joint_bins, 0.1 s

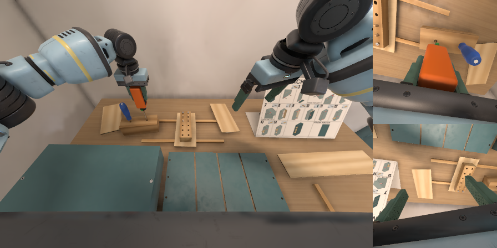R joints 106 40 -53 113 88 -115 48, 468 -196 327, 16 6 -99, -35 94 0, 110. L joints 119 28 -90 68 91 -92 42, 627 206 220, 3 1 -100, -4 100 1, 42. Torso joints 420. Base. Head 0 50. Camera 184 0 563, 64 0 -77, 0 -100 0

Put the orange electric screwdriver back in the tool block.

128 128 128 128 128 128 128 255 128 128 128 128 128 128 128 73 128 128 128 128 128 128
